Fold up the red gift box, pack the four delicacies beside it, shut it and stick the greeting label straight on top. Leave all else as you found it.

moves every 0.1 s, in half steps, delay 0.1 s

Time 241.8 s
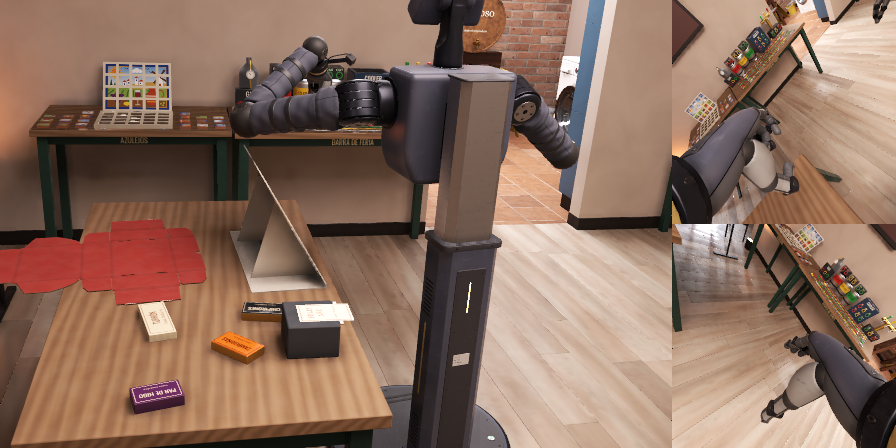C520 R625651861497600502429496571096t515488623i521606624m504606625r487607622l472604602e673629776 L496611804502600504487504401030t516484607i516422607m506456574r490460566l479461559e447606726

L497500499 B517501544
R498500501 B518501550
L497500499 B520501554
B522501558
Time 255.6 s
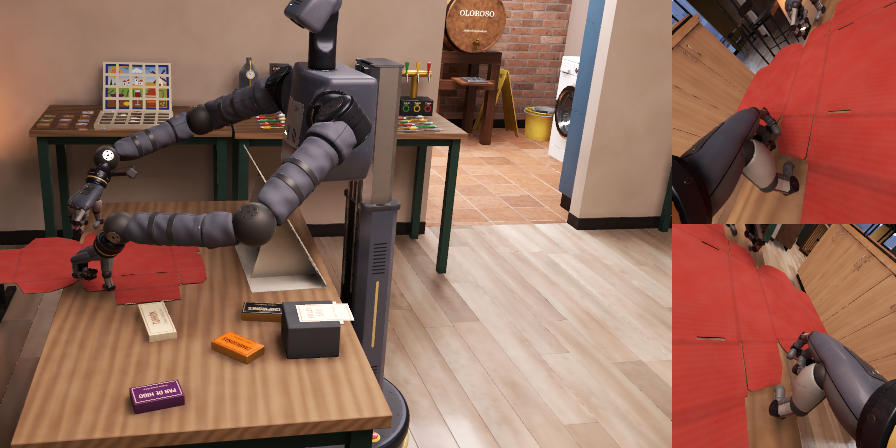C520 R335695738497600493464492407030t516516607i516578608m506544575r490540566l479539560e405625807 L366695652494600505580508441030t516484607i516422607m506456574r490460566l479461559e463637615

R500510500 L500510500
R500510500 L499510503
R500510500 L499510503
R500508500 L500510500
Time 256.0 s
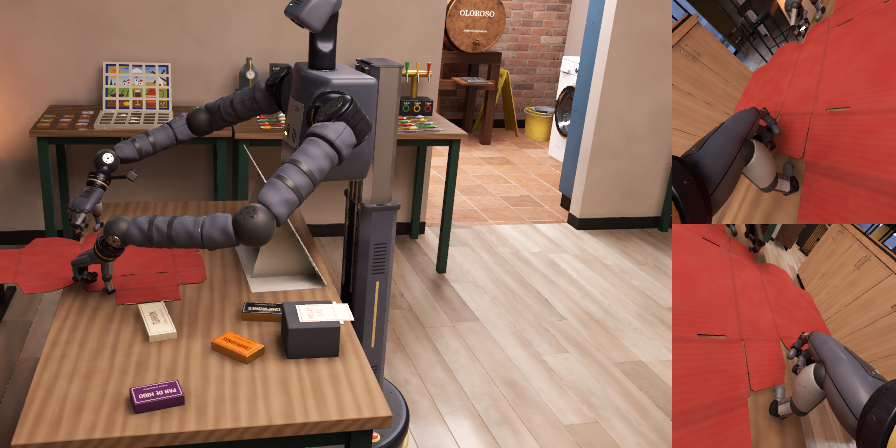C520 R335697738497600493464492407030t516516607i516578608m506544575r490540566l479539560e405626806 L366697652494600505580508441030t516484607i516422607m506456574r490460566l479461559e463638616

R500508500 L500510500
R499510498 L501512502t499500500
R500500500 L500500500
hold
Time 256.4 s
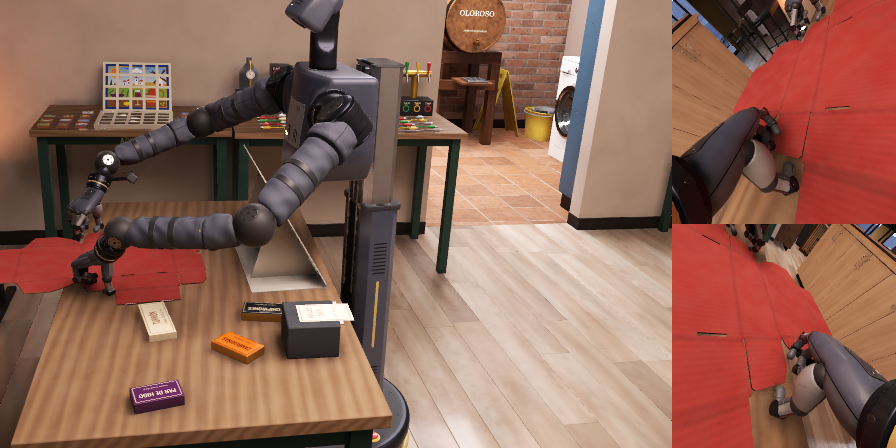C520 R335698738497600493464492407029t516516607i516578608m506544575r490540566l479539560e405627805 L366697652494600505580508441030t515484607i516422607m506456574r490460566l479461559e463638616

hold
hold
hold
hold
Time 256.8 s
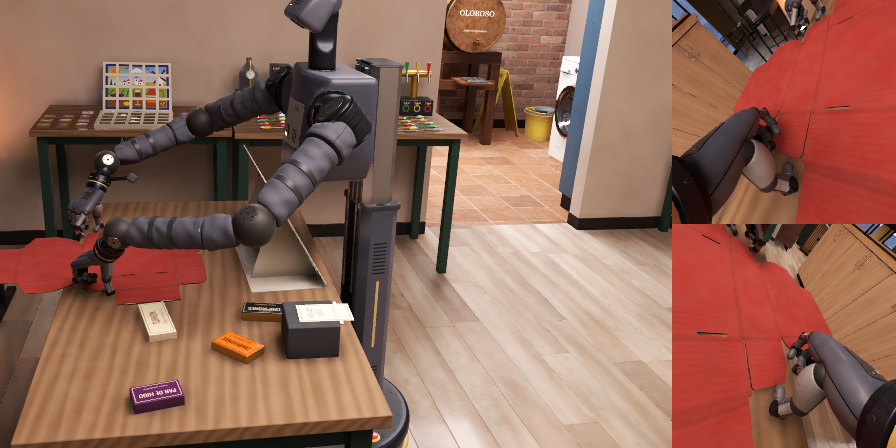C520 R335698738497600493464492407029t516516607i516578608m506544575r490540566l479539560e405627806 L366697652494600505580508441030t515484607i516422607m506456574r490460566l479461559e463638616

R499500498 L501502502t501500500
R498502496499500498500 L500504504
R501502488 L499504512
R504502482 L495504521
R506502477t500499500 L493504524
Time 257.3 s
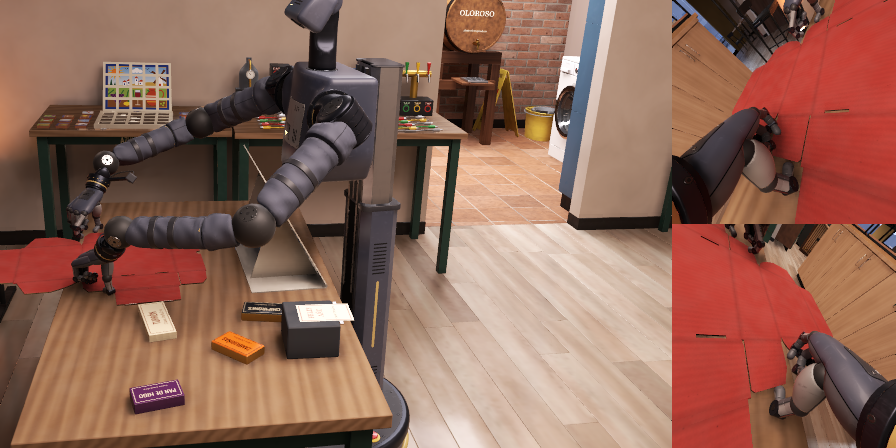C520 R335698736498600493464492407030t515516607i516578608m506544575r490540566l479539560e405627804 L365697653494600504580508441031t515485607i516422607m506456574r490460566l479461559e462638617

R506502474 L492504527500500500500
R507502476t503501500 L493506524
R505502479t506503499 L495504521t505496499
R504494482t508505499 L494496519t507495499
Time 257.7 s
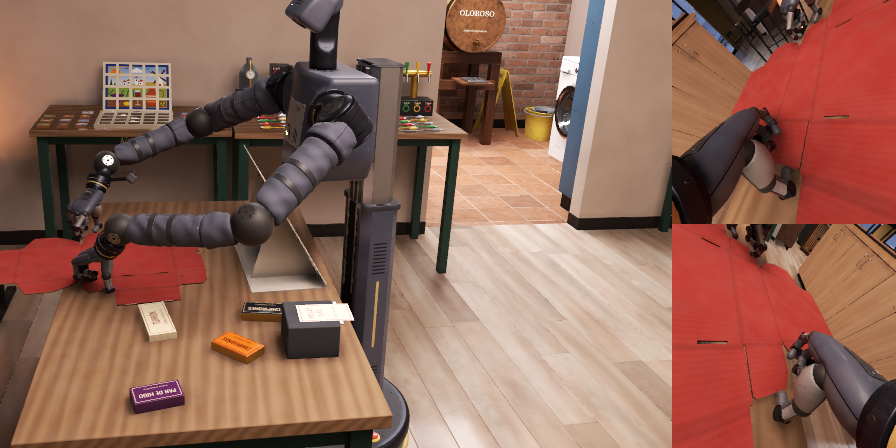C520 R336697735497600493464493407034t510512608i516578608m506544575r490540566l479539560e405627804 L365697655494600503580507441034t511488608i516422607m506456574r490460566l479461559e461638618

R504482482498498501500t509505498 L494484519t508494498
R507468480497490506500t510506497 L496470522499508507500t509493497
R514460476496482514500t510507496 L499458528495518516500t509492496
R521458468492470523500t511508496 L500454538495530525500t509491495
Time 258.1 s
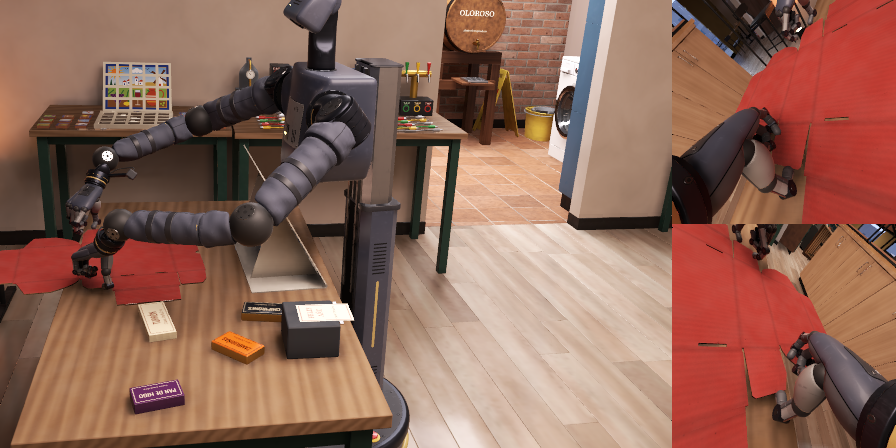C520 R336691734492599493471491405032t511513609i516578608m506544575r490540566l479539560e405625807 L365692656489599501575509435034t513487609i516422607m506456574r490460566l479461559e462637616

R527460461487460530500t511507496 L500456546496538531500
R529470457481458528500t510507496 L499464553500542534500t509492495
R527480458479460525500t509504497 L498476551504540532500
R516480466476468522500t500498500 L496480539507532530500
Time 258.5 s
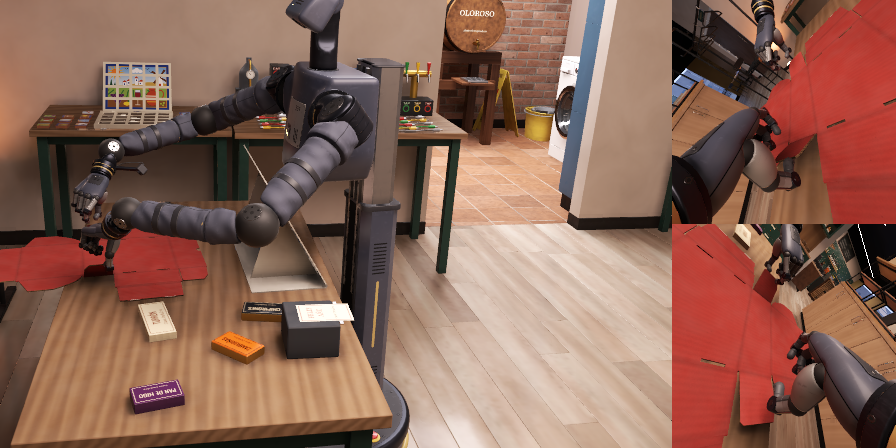C520 R340683726476594476504477403024t522521605i516578608m506544575r490540566l479539560e408628809 L365683665467594507549523416025t522478604i516422607m506456574r490460566l479461559e464638615

R518476470472472515500t495495502e511522494 L498474535513528529500t497504501
R520482469475480509500t494495502e507522487 L499482537516520521500t495506502
R515490465480486506500 L494492535514514513500t495505502
R512508459488486507500 L487508539508514511500t497503501
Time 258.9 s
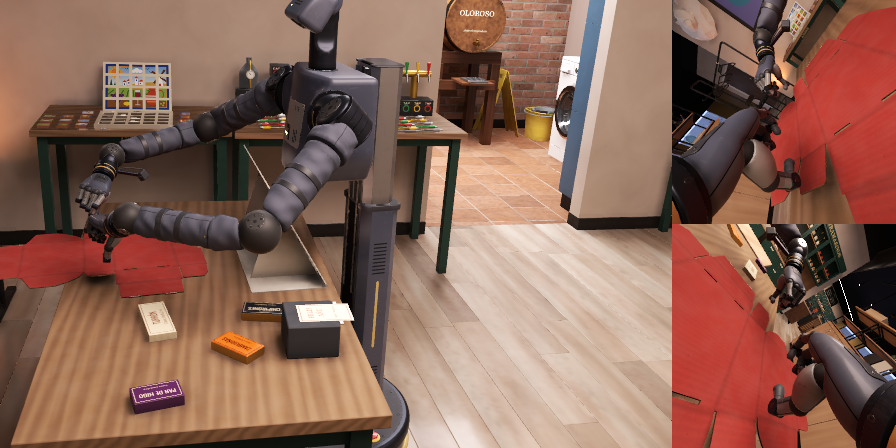C520 R344679718474586456522461411029t517517607i516578608m506544575r490540566l479539560e410633807 L363679673454586522530538413029t518483606i516422607m506456574r490460566l479461559e465643619

R509522459493484508500 L483520541502516512500
R510530456500490504500 L487530543497510506500t499501500
R511534458506500503500 L488536541493500499500
R510538467514506504500 L489540531486494494500
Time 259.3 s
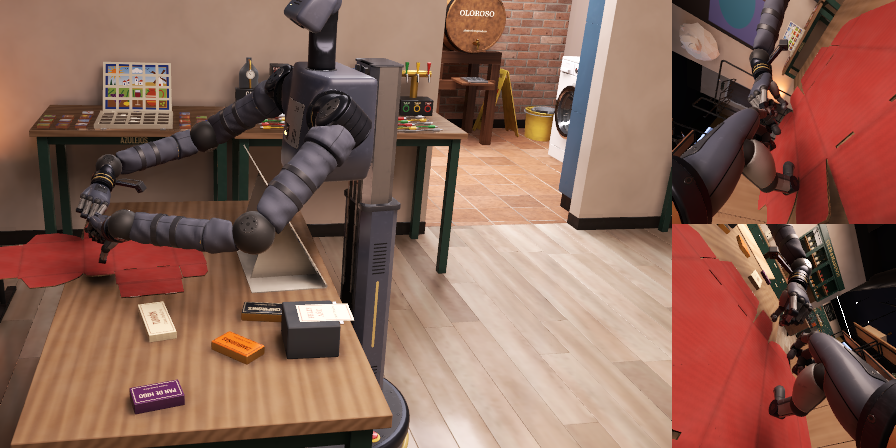C520 R346685709473584454530461413029t516516607i516578608m506544575r490540566l479539560e409637799 L360685683452584524522538410030t516484607i516422607m506456574r490460566l479461559e461646627

R506542477518508504500 L492540523483492493500e479488511
R501536486517508502500 L494536514485492492500
R501528490514506501500 L497528506488494495500
R503516496 L498516501492498498500
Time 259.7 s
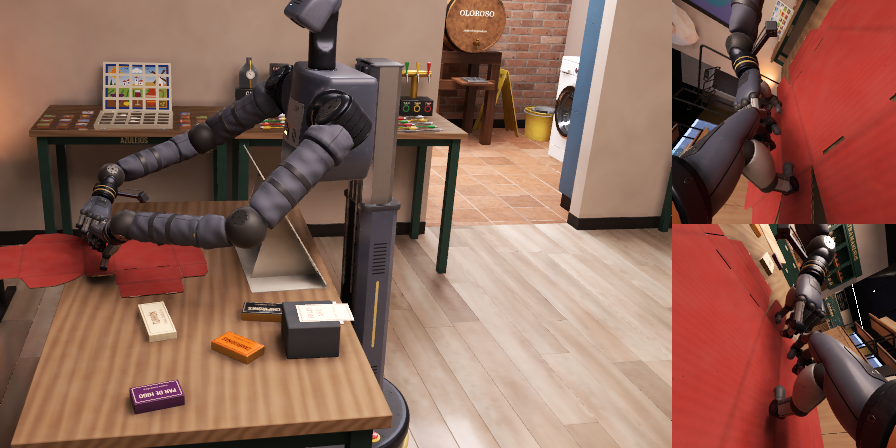C520 R347693705470589466526473407029t516516607i516578608m506544575r490540566l479539560e408637796 L359693686456589512529527408030t516484607i516422607m506456574r490460566l479461559e457644629

hold
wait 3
R500500500
hold
hold
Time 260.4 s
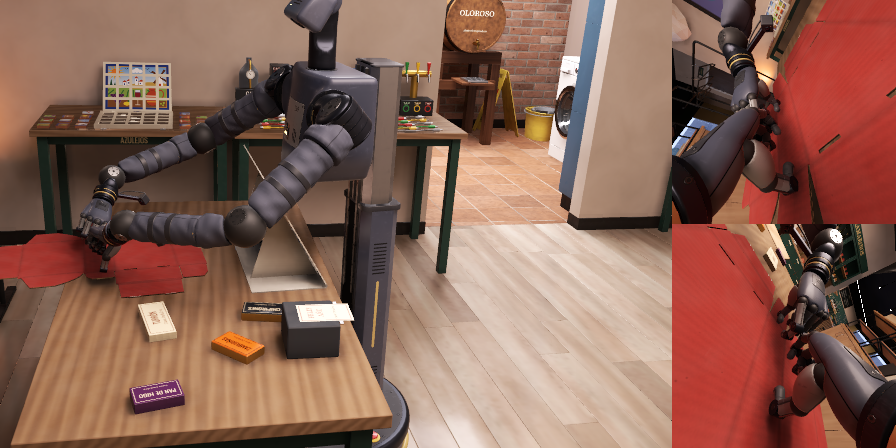C520 R347694705469589467525474407029t516516607i516578608m506544575r490540566l479539560e408637796 L358694686456589510529525408030t516484607i516422607m506456574r490460566l479461559e457644630

R500500500
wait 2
R497474515493498499500e498490517 L507476487508502502500t499506508i499492512
R494450531487494498500 L512450471514504506500t500510515i499491517
R489446542488496499500 L516448457509504504500t500510514i499493513
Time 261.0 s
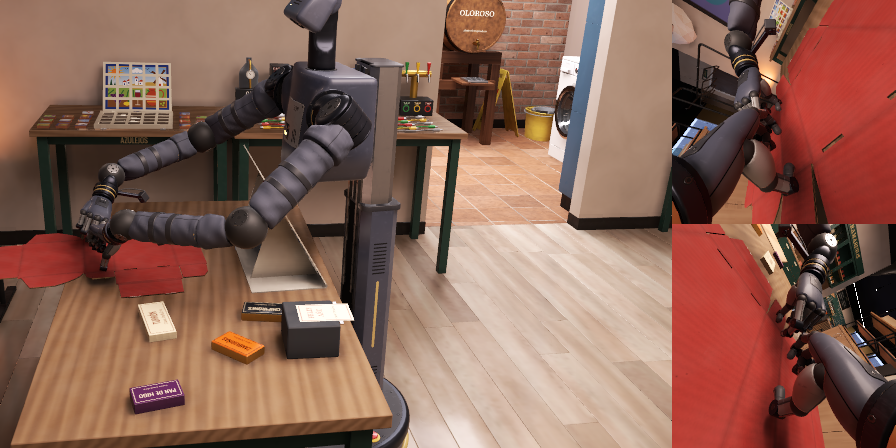C520 R346688709471588462527469409029t516516607i516578608m506544575r490540566l479539560e408635800 L359689683454587516527531409039t516489615i515414619m506456574r490460566l479461559e459644626

R485458549 L517458452t500505508i500496505
R482470555504502498500 L519468447498500496500
R483480557512508496500 L524476448493498492500
R484496554516516491500 L538482468495496482500t499501500
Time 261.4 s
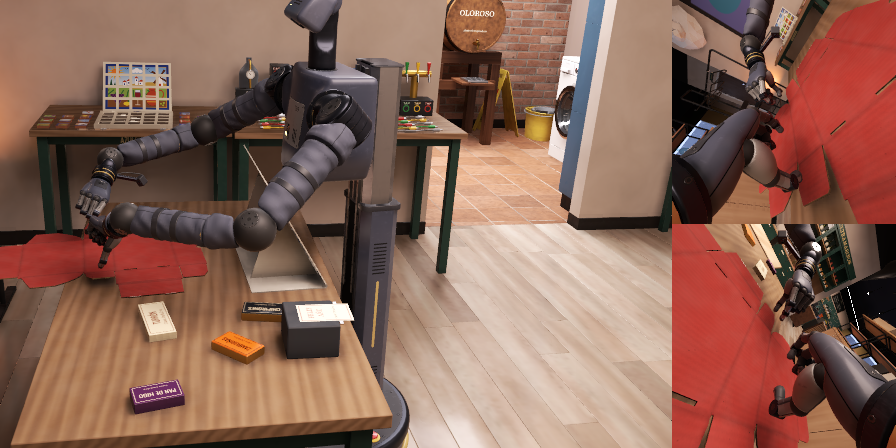C520 R343681720471589464524470408029t516516607i516578608m506544575r490540566l479539560e409631807 L364681672456589515527529408046t516494623i515411624m506456574r490460566l479461559e464640617

R486512551515524485500 L550490496497496474500
R491526546513530477500e499480519 L549500532500496466500t500502500
R493532542513536473500 L541510564500496462500e474484507
R492534541512538471500 L530518586496492463500
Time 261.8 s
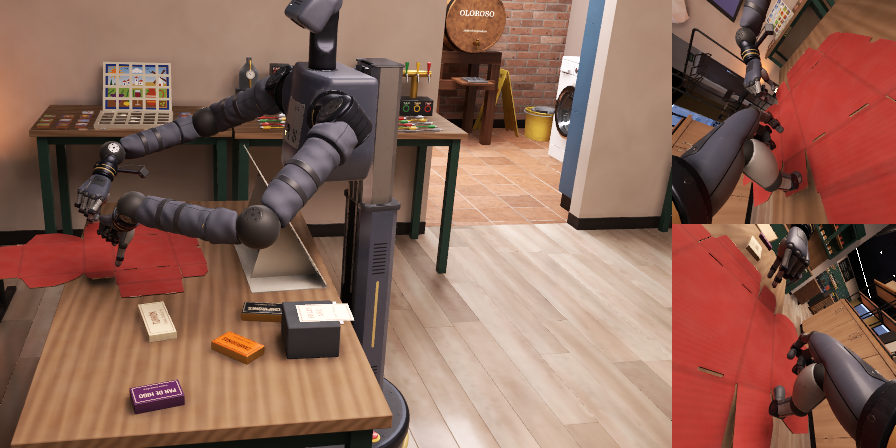C520 R341686731480596479499479402029t516516607i516578608m506544575r490540566l479539560e408627811 L375681677478597513536521409048t515496623i515411624m506456574r490460566l479461559e463637614

R493532538512540471500 L524526596489486467500
R495528532513540473500 L525532598485482472500
R496524527512536475500 L527534588483480477500
R497514515506524486500 L519522551489486488500
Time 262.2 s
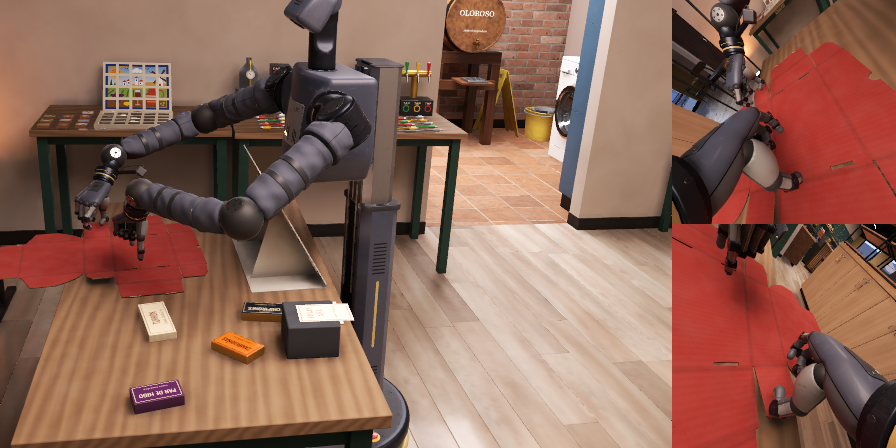C520 R340693739496600491468490406029t516516607i516578608m506544575r490540566l479539560e408624812 L382688697498600501550502413048t515496623i515410624m506456574r490460566l479461559e454637625

L507506517
hold
hold
R500500500 L500500500
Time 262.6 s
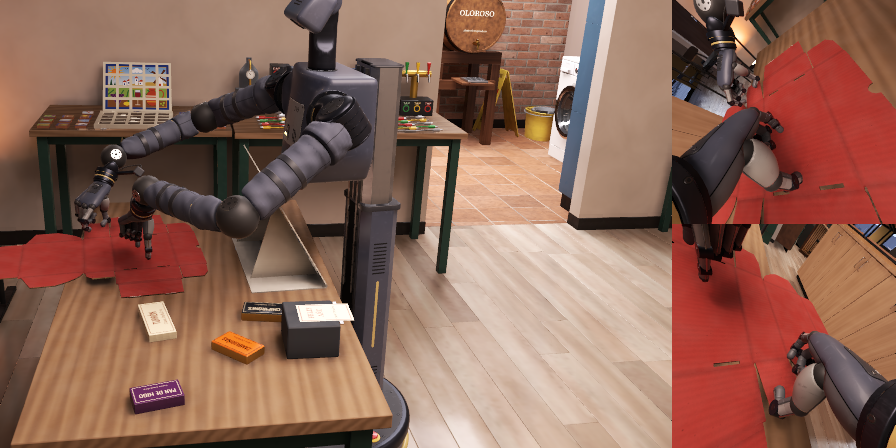C520 R340693739497600492464492407029t516516607i516578608m506544575r490540566l479539560e408624812 L383689699499600500552500415048t515496623i515410624m506456574r490460566l479461559e453637626

hold
R498498513500498500500 L502496504502498499500
R492492532502496499500 L507488510505498502500
R489494542502496499500 L503492526504498500500
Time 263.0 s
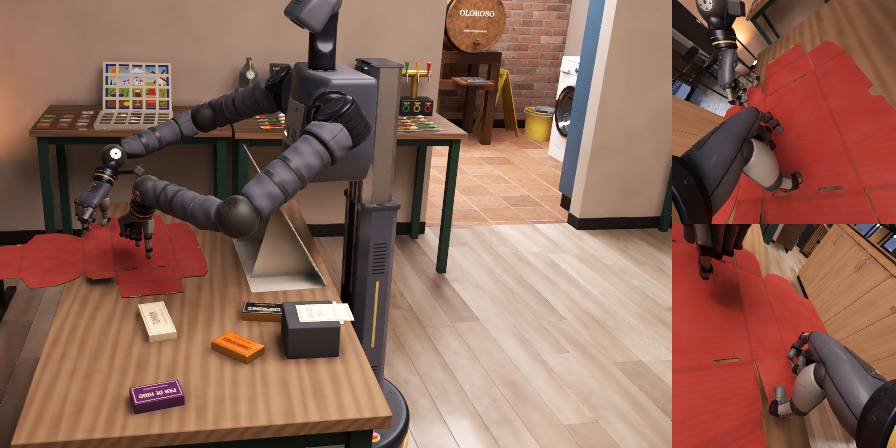C520 R339693743498600493465492407029t516516607i516578608m506544575r490540566l479539560e408624813 L383688700499600501553502415048t515496623i515410624m506456574r490460566l479461559e454637626

R491502534500496500500 L491506550497496499500
R494508522 L486512551495496498500
L492506527
hold
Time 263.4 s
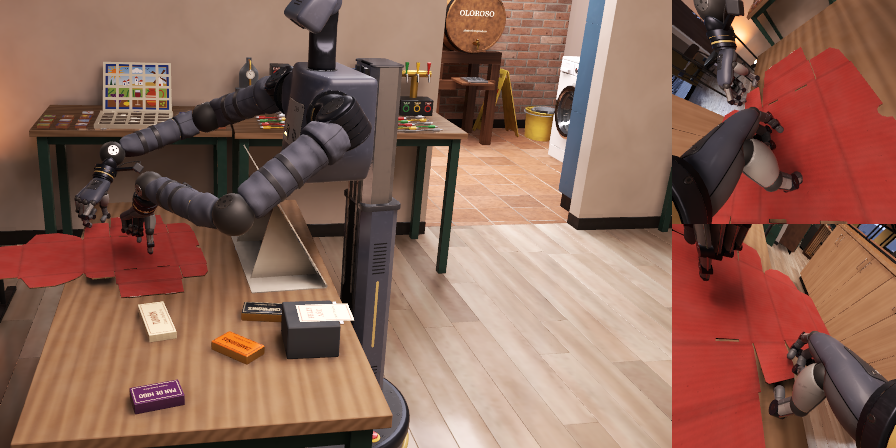C520 R338694748498600492467492406029t516516607i516578608m506544575r490540566l479539560e409624814 L381689709500600500554499416048t515496623i515410624m506456574r490460566l479461559e450638633

hold
hold
hold
R500510500 L498516501
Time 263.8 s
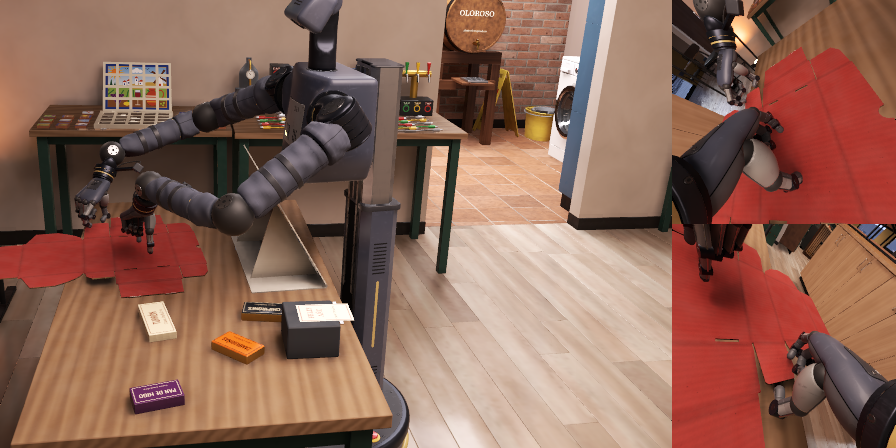C520 R338694748498600493467492406029t516516607i516578608m506544575r490540566l479539560e409624814 L381689709500600500554500416048t515496623i515410624m506456574r490460566l479461559e450638632

R501516497 L500530500
R501520497 L502536499
R501518497 L500532500
R502512499 L502528499t499499500
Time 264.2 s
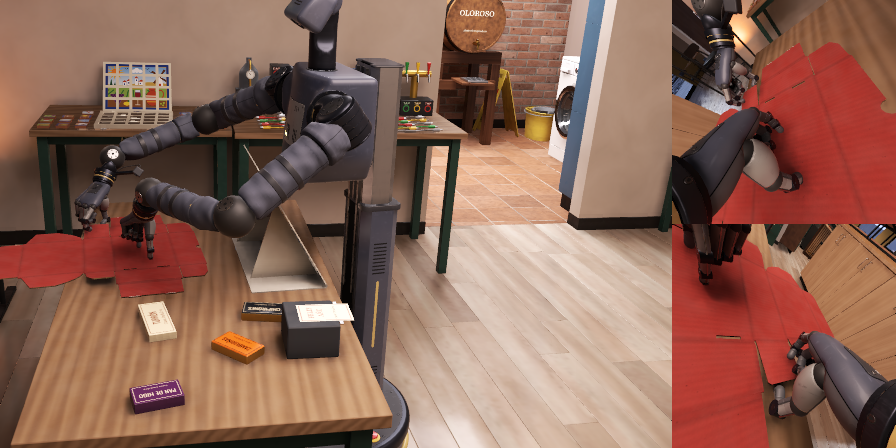C520 R338697747498600493467492406029t516516607i516578608m506544575r490540566l479539560e409626812 L381693709500600500555500416049t516497623i515411624m506456574r490460566l479461559e450640634

R499508498 Lt498498501i500499501
R497506490e496494497 Li500499501
R501504481 Lt498497500
R504502478 L502530495t497496500
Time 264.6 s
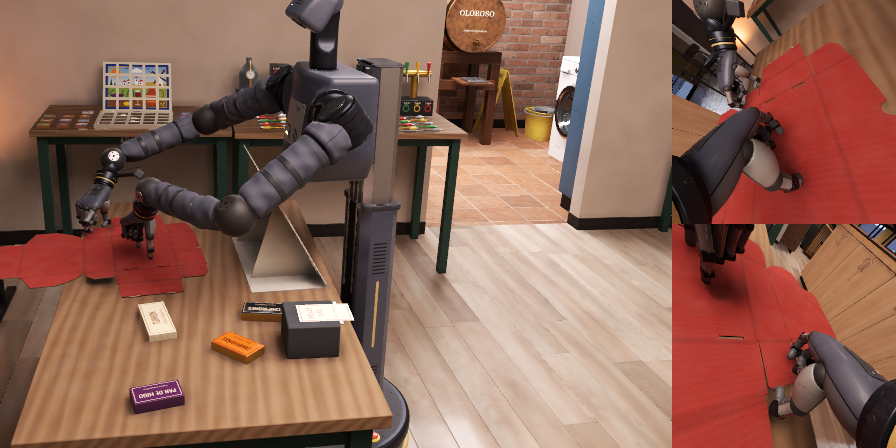C520 R339698746497600493467492406030t515515607i516578608m506544575r490540566l479539560e408625812 L381693709499600500555500416049t515498623i515413624m506456574r490460566l479461559e450640634

R506502474 Li500497500
R503502476 Lt497495500i501496500
R503500480t505502499
R501490481t506503499 Lt497494500i501495501
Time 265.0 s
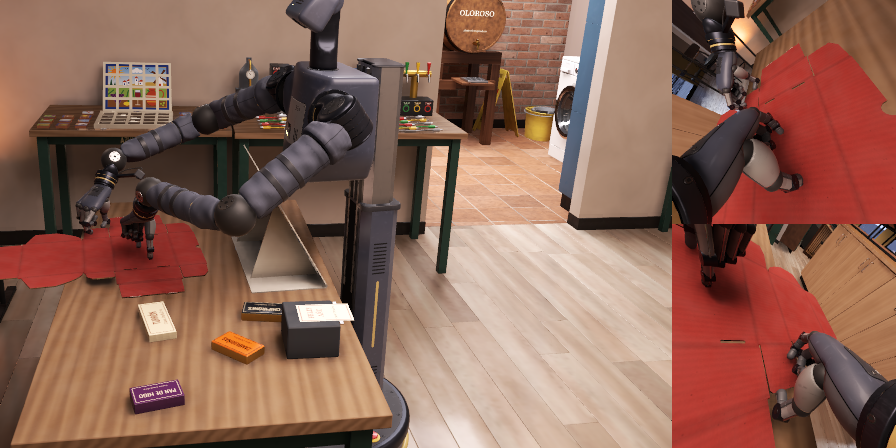C520 R339697745497600493467493406032t511514608i516578608m506544575r490540566l479539560e408625811 L381693709499600500555500416049t515498624i514413624m506456574r490460566l479461559e450640634

R501478481t507504499 Lt497493499i501494500
R503468480496500500500t508504498
R506464478493500499500t509504498 Lt497493499i502493500
R508464473491500500500t509504498 Lt497493499
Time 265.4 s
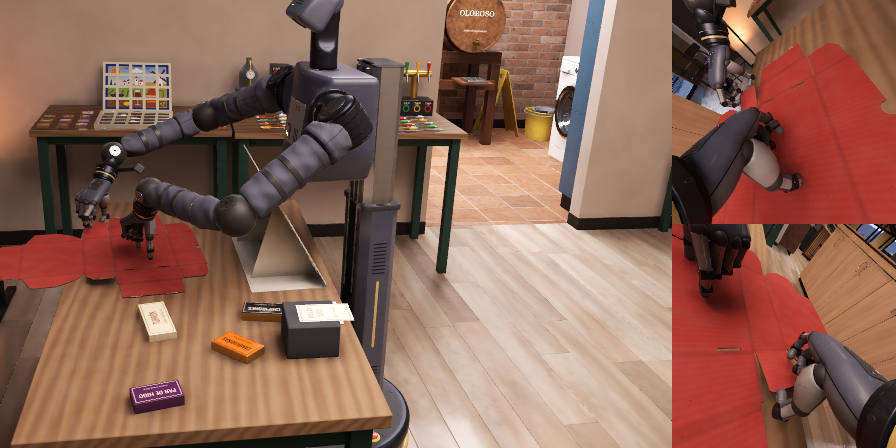C520 R339690743496600491467490406030t513516607i516578608m506544575r490540566l479539560e408623814 L381693709499600500555500416048t515497623i514412624m506456574r490460566l479461559e450640634

R507468471492500502500t508503498
R497484495498496501500t508502499 Li502494500
R485504522505492502500
R479526536507492505500t503499500
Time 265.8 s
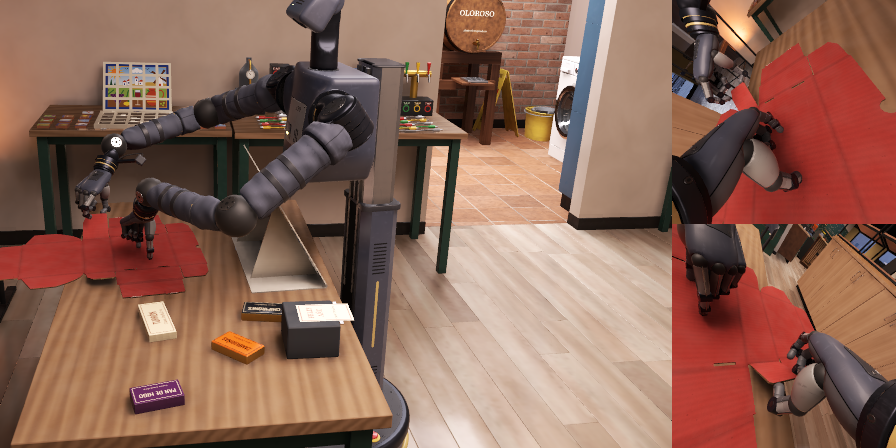C520 R339685742495599490471489405027t521519606i516578608m506544575r490540566l479539560e408622815 L381693708500600500555500417047t515495623i515409624m506456574r490460566l479461559e450640634

R483544536507492505500t501499500
R491554525506490506500t496498501e501514490 Lt497496500i501497501
R497550511502490508500t494498501 L501530502i500497501
R502532495499488507500 Lt497497500
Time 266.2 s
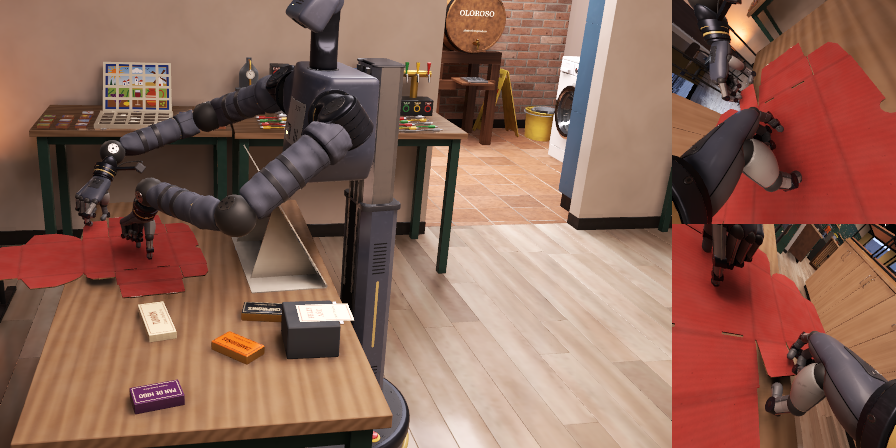C520 R338695748490599493478491403029t519517607i516578608m506544575r490540566l479539560e409625813 L381693709499600500555501416047t515495623i515410625m506456574r490460566l479461559e450639634

R505516484498488508500 L503530501i500497500
R507506471499486510500 L502530499
R512502464497486511500 Li501498499
R512492468488482511500 Lt498498500
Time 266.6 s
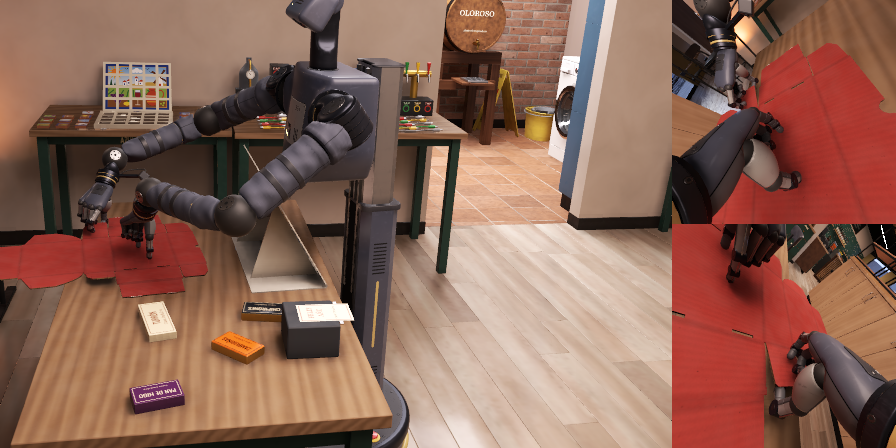C520 R340696742483598490489488401029t516516607i516578608m506544575r490540566l479539560e410627812 L381693709499600500555500416047t514494623i515409624m506456574r490460566l479461559e450639634

R510482481482480512500
R511470483478476514500 Li501499500
R513464477478474514500
R513464473478474514500 Lt497499501i501499501
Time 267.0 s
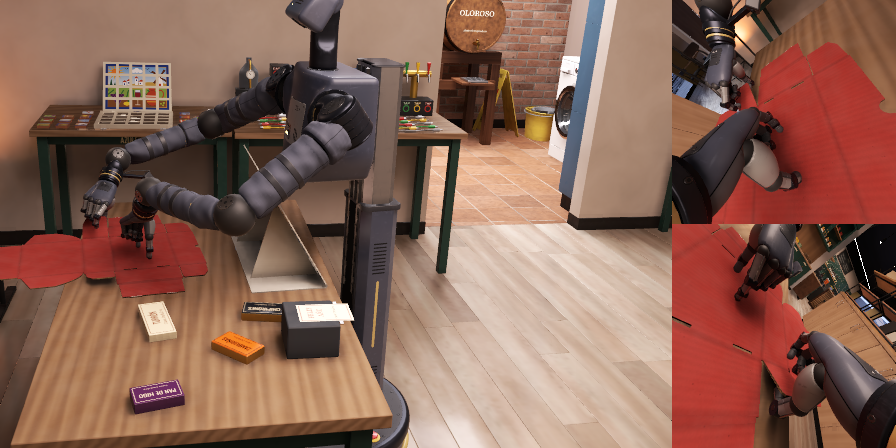C520 R343689737476593472509473404030t516516607i516578608m506544575r490540566l479539560e413630814 L381693709500600500555500416047t514495623i515409624m506456574r490460566l479461559e450639635

R515468469478474514500
R516472466480474513500 Li501500501
R519480463483476511500e495508487
R515488456489484506500
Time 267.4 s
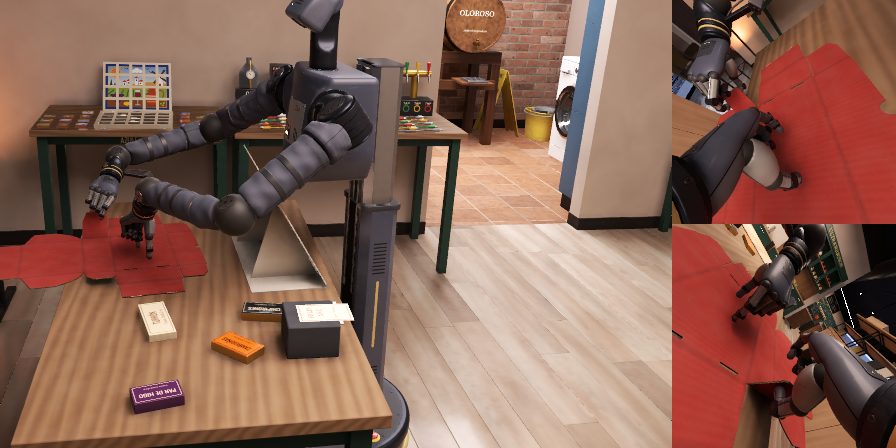C520 R347682729474585453530461413030t516516607i516578608m506544575r490540566l479539560e413633812 L381693709500600500555500416048t514496624i515411624m506456574r490460566l479461559e450639635

R514496449
R512516450502500499500 Lt498498500
R510534456506502499500
R507542467513506502500 Li502499500
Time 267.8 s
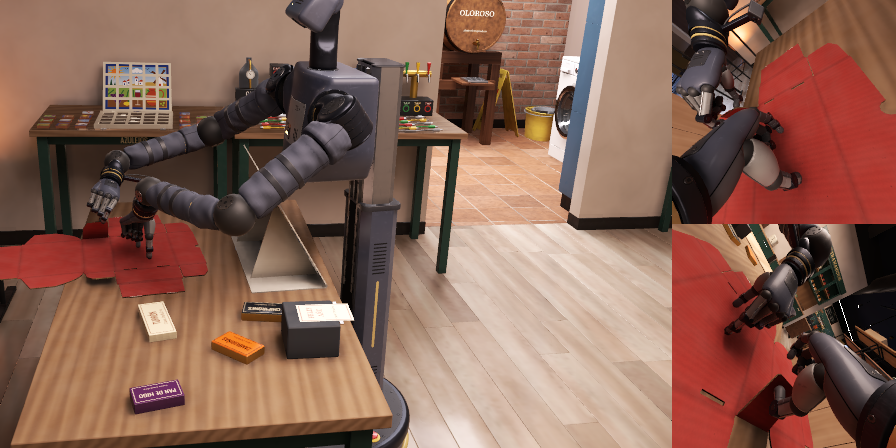C520 R350684719475585453532462413029t516516607i516578608m506544575r490540566l479539560e412635808 L381693709500600500555500416047t514496624i515411624m506456574r490460566l479461559e450639635

R501544477518508504500
R500542487517508502500t500499500
R498534492513506502500
R498520496 Li501499500
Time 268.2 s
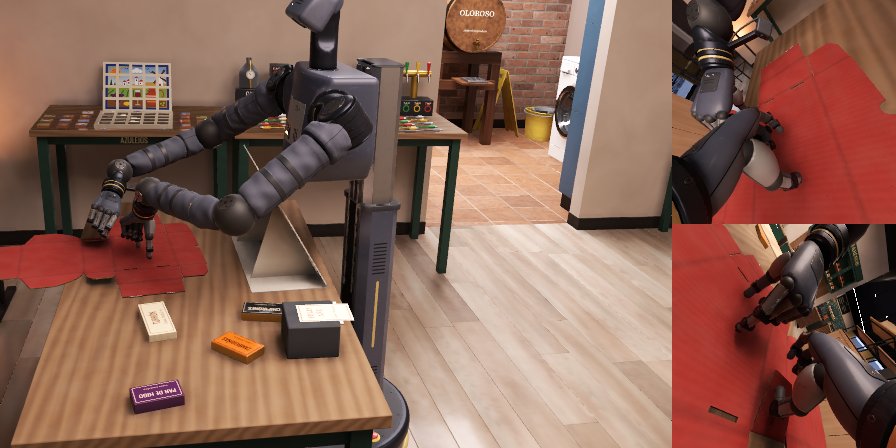C520 R351693716470589465528473408030t516516607i516578608m506544575r490540566l479539560e411636805 L381693709500600500555500416048t514496624i515410624m506456574r490460566l479461559e450639635

R497508499503500501500 Lt497499500
R497504499502500499500
Li501500500
hold
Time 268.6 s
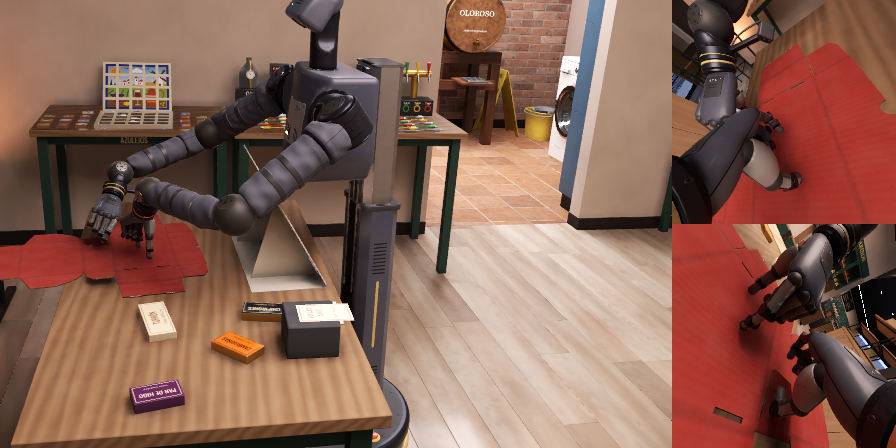C520 R351693716470589466528474408030t516516607i516578608m506544575r490540566l479539560e411636805 L381693709500600500555500416048t514496623i515410624m506456574r490460566l479461559e450639635

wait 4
Rt500500499
Lt498498500
Li501500501
hold
Lt498497500
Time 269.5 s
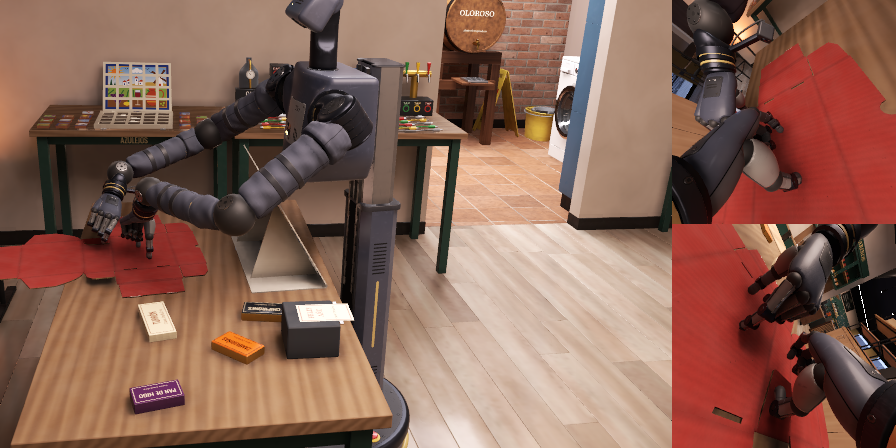C520 R351693716470589466528474408029t516516607i516578608m506544575r490540566l479539560e411636805 L381693709500600500555500416048t514496623i515410624m506456574r490460566l479461559e450639635

Rt501499500
Li501501500
R495504498 Lt498497500
R495506498
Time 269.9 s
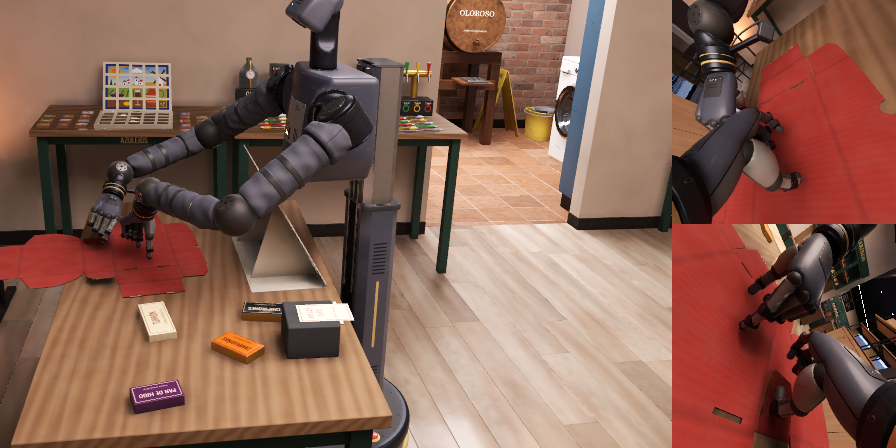C520 R351693716470589466528474408030t516516607i516578608m506544575r490540566l479539560e411636805 L381693709500600500555500416048t514495623i515410624m506456574r490460566l479461559e450639635

R495506498 Lt498496501
Li501502501
R496506500
L503530494
Rt499499500 Lt499495500
R496498505497500499500
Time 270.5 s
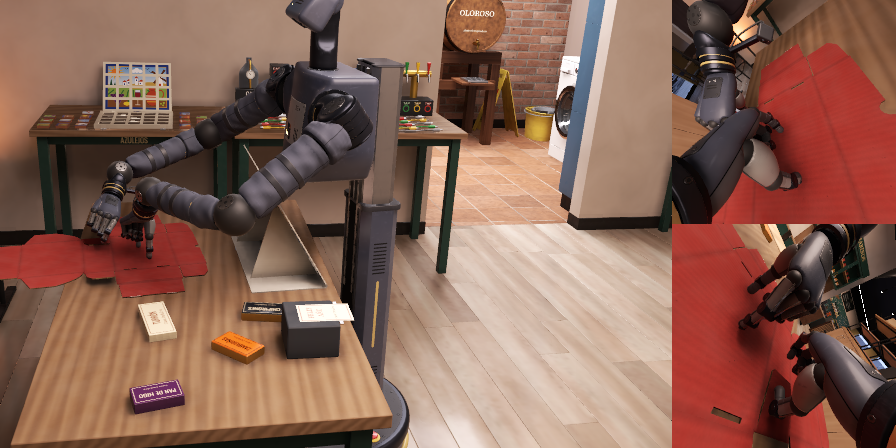C520 R351693715470589466528474408030t517516607i516578608m506544575r490540566l479539560e411636805 L381693709500600500555500416047t514495624i515410624m506456574r490460566l479461559e450639635

R490472519489496497500e502490517
R486450537485494497500 Li501502500
R478450553 Li501503500
R480464561502500499500
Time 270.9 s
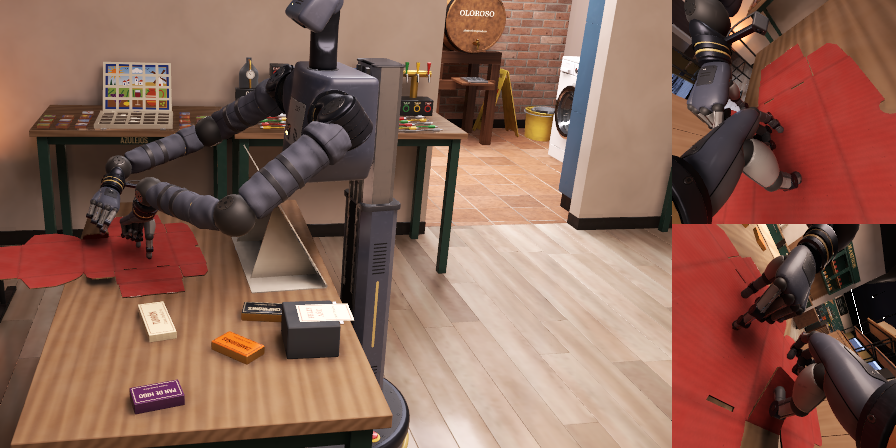C520 R349686721472587459530468410030t516515607i516578608m506544575r490540566l479539560e412633810 L381693709500600500555500416048t514495623i515410624m506456574r490460566l479461559e450639635

R489476565511502499500t500501500 Lt499494500
R510492565518502495500
R542510566518498488500
R570522567518494483500e529466557 Lt499493501i501504501
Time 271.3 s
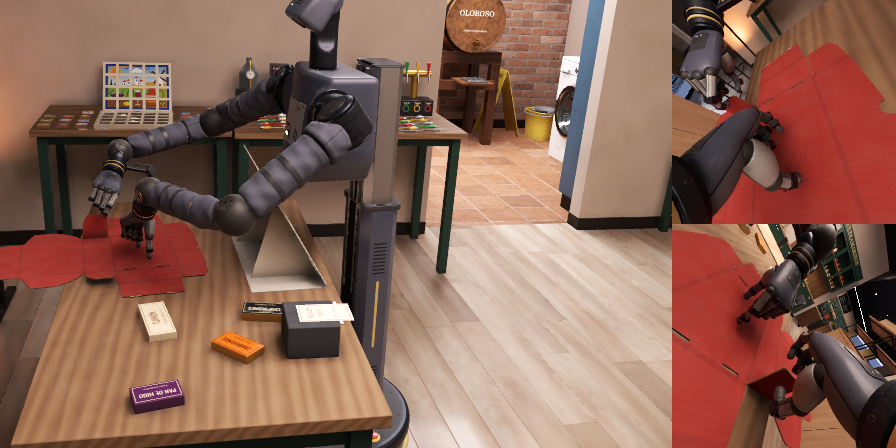C520 R350681736473591467529475407030t516516607i516578608m506544575r490540566l479539560e415626820 L381693709500600500555500416047t514495623i515409624m506456574r490460566l479461559e450639635

R586530567519494481500e534464559
R592532566518494479500e536468553
R596534564518492479500 Li501504500
R596532564518494479500 Li501505500
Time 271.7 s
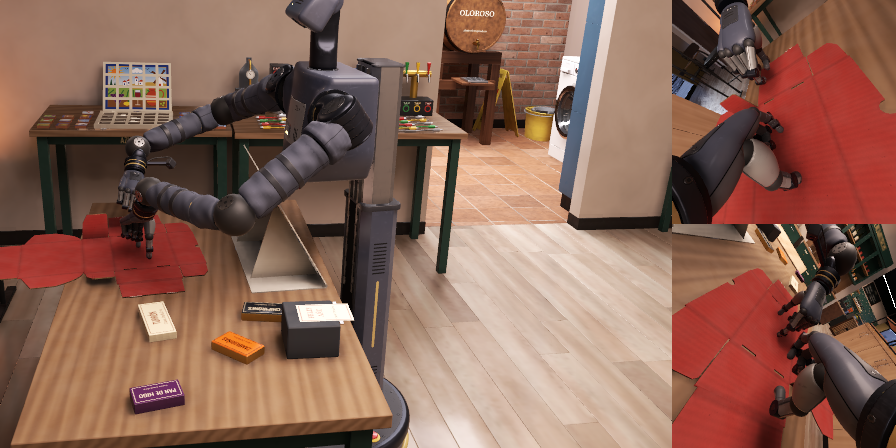C520 R371687751488597479530484406029t516516607i516578608m506544575r490540566l479539560e423619832 L381693709500600500555500416047t514495624i515410624m506456574r490460566l479461559e450639635

R594532565520494478500 Lt499492500
R580528557516494480500
R546516530509498488500
R511506508 Li501505501
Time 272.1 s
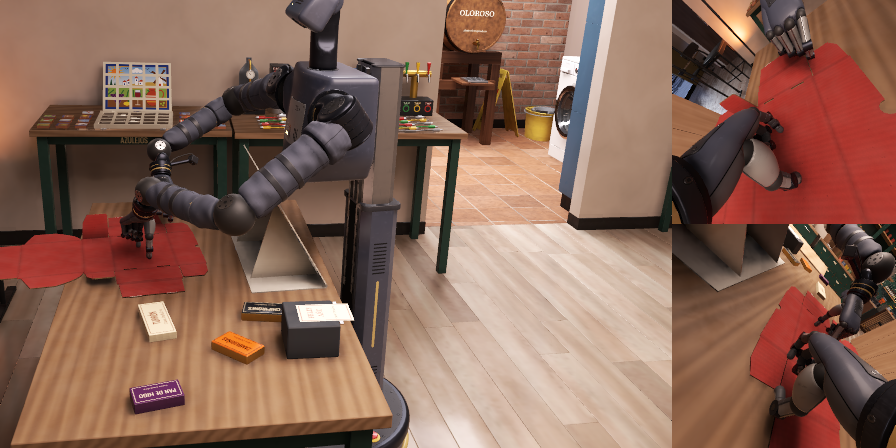C520 R391693764502600492532491406029t516516607i516578608m506544575r490540566l479539560e429614839 L381693709500600499555500416047t514495624i515410624m506456574r490460566l479461559e450639635

hold
hold
Lt499491500
Li501506501
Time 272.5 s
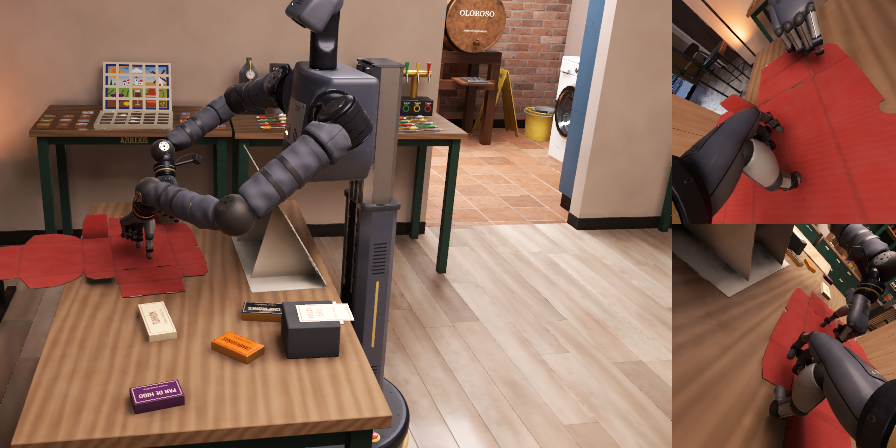C520 R391693764503600492532492406029t516516607i516578608m506544575r490540566l479539560e429614839 L381693709499600500555500416047t514495623i515410624m506456574r490460566l479461559e450639635

R495502498
hold
Lt499491500
Li501507500
Lt500490500
hold
R497508499
R496516497 L503528494
R496520497 Li501507500
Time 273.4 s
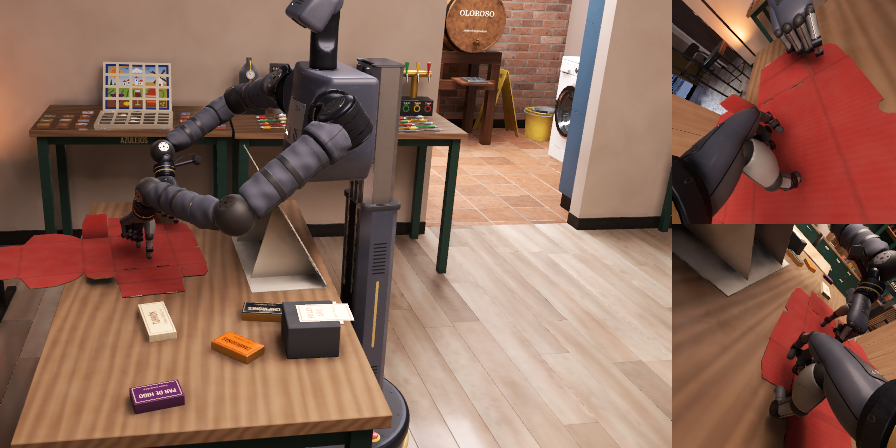C520 R391695764503600492532492406029t516516607i516578608m506544575r490540566l479539560e429615838 L381693709500600500555500416046t514494623i515410624m506456574r490460566l479461559e450639634

R498522496
R499516498 L504526495i501507500
hold
R499504494 Li501507501
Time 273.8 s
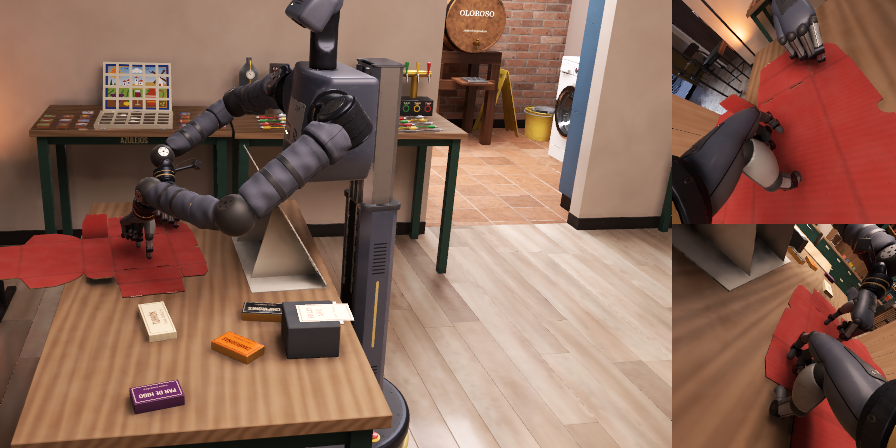C520 R391698764503600492532492406029t516517607i516578608m506544575r490540566l479539560e429616838 L381693709500600500555500416045t514494623i515411624m506456574r490460566l479461559e450639634

R502502483t500499500 Li501506501
R506502477
R506502474
R507504476499498498500
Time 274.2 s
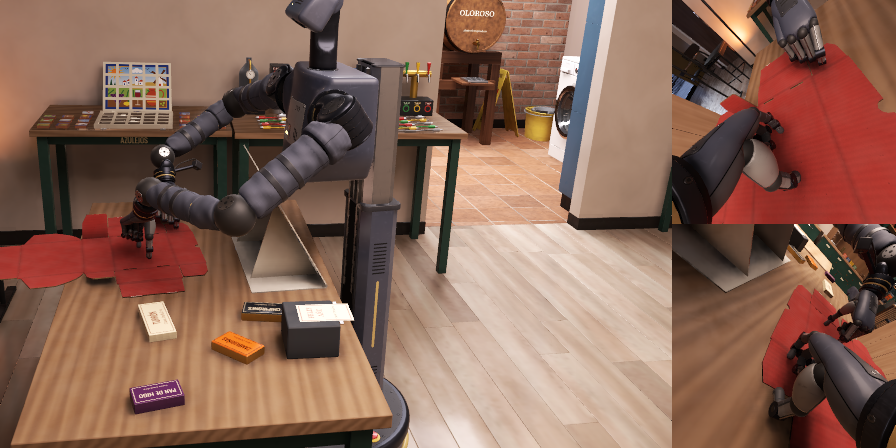C520 R392697761502600493532493405033t517513608i516578608m506544575r490540566l479539560e428617837 L381693709499600500555500416044t513494623i515413624m506456574r490460566l479461559e450639634

Rt499503499 Li501503501
R501496488t499504499
R501484488t498505498 Li501501501
R500472487496500497500t498506498 Li501500500
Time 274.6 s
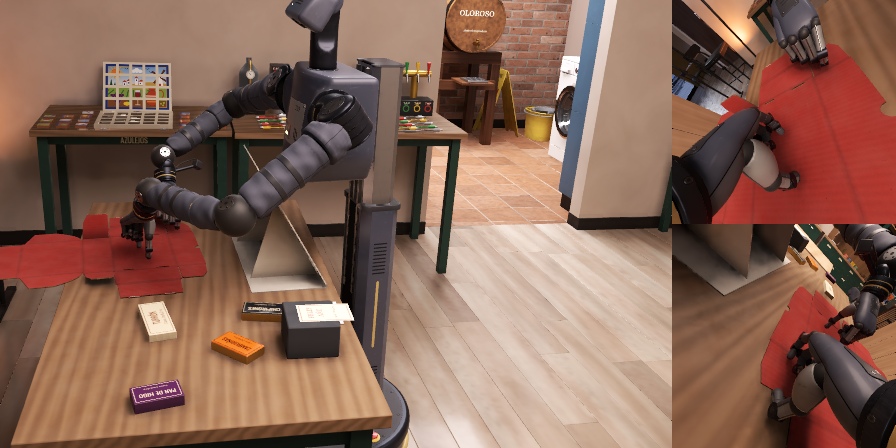C520 R392696760503600493532493406033t518512608i516578608m506544575r490540566l479539560e428617837 L381693709499600500555501416043t512494623i515415624m506456574r490460566l479461559e450640634

R502462483494500497500t497507497 Li500499500
R504458478492500498500e498482505 Li500498500
R504460473490498499500t497507497 Li501497500
R498472488495498498500t497506497 Li501496501
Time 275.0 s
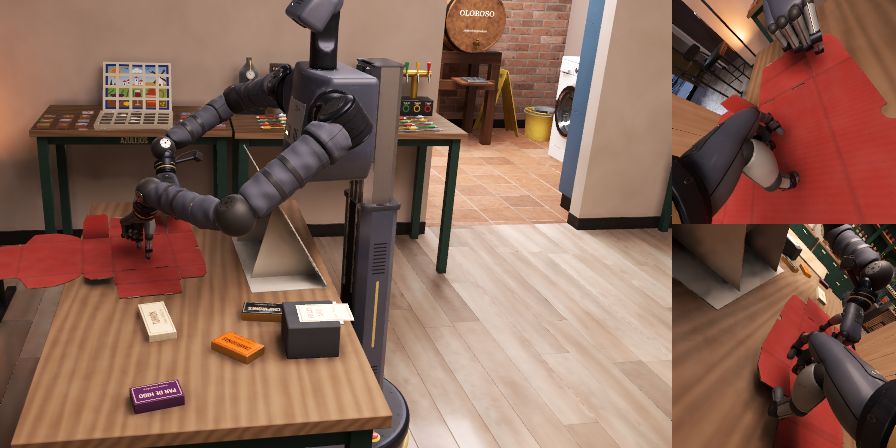C520 R393687758503599489532488406031t518515607i516578608m506544575r490540566l479539560e428613839 L381693709499600500555500416043t511493623i515415624m506456574r490460566l479461559e450640634

R490488515502500499500t496506497 Li501495501
R481514533504500500500t498502499 Li501495501
R480538538504500500500t501497501 Li500495500
R487552527t502495502 Li500495500
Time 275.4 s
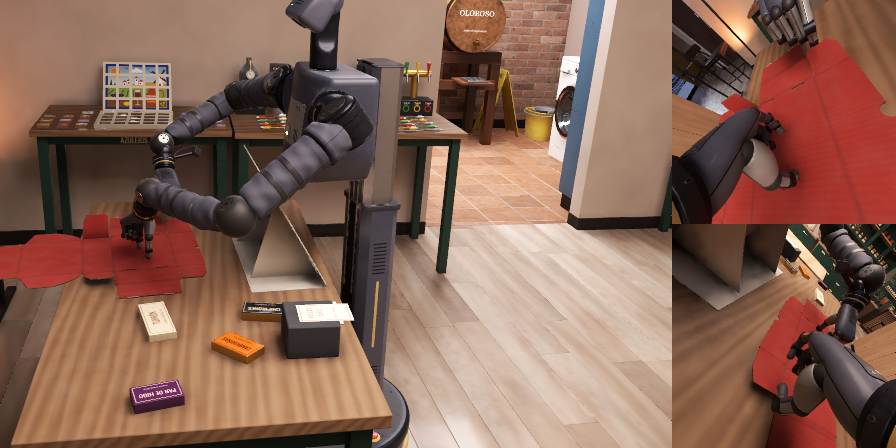C520 R391689763503600491532490406026t514520605i516578608m506544575r490540566l479539560e429612839 L381693708499600500555501416042t512491623i516413625m506456574r490460566l479461559e451640634

R494550514 Li500494499
R498536501
R501518488497500499500 Li500494499
R503506476
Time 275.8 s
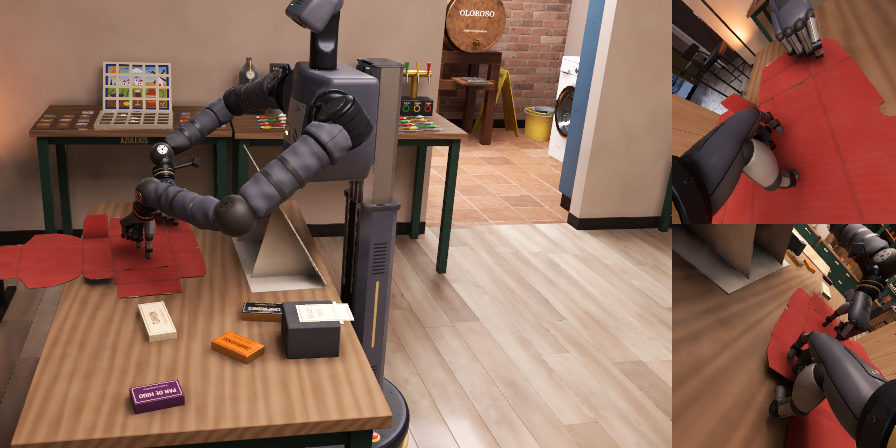C520 R391696763504599490532489406030t516516607i516578608m506544575r490540566l479539560e428616838 L381693709500600500554500416043t512491623i515410624m506456574r490460566l479461559e450639634

R509502466496500500500 L502526499
R508492468489500497500
R504482478483500493500
R501472481480500493500 Lt501495501
